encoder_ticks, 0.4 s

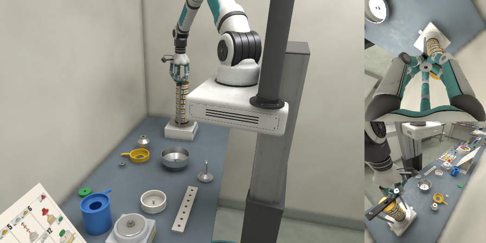R joints 49 43 87 1 49 46, 464 -454 374, 2 0 -100, -9 -100 0, 24, tips 0 -18 146, 19 -5 146, 12 17 147, -12 17 147, -18 -5 146. Torso joints 918. Base. Camera -96 858 749, 35 -84 -41, -92 -39 1
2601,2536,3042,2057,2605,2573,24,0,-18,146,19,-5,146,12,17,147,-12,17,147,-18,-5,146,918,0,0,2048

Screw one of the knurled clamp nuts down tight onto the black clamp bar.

2595,2535,3044,2047,2598,3133,9,1,-5,139,-1,0,134,-1,-1,134,1,2,136,-2,-1,137,918,0,0,2048
